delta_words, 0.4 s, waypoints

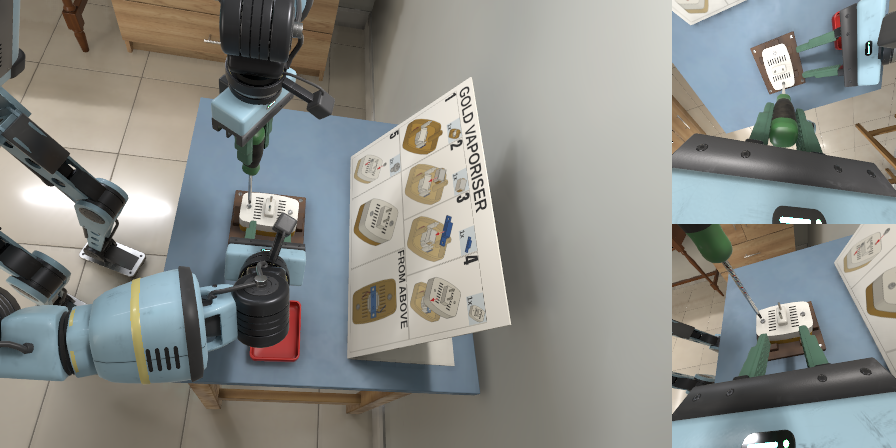R 9 664 335, 1 58 82, 100 0 -2, 42. L -24 527 398, 0 100 -1, -54 -1 -84, 29. Camera 758, 16 87 47, 98 -18 0

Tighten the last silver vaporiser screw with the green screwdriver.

R right 0 tipaway 0 L away 2 tipaway 1 ccw 54 close 28
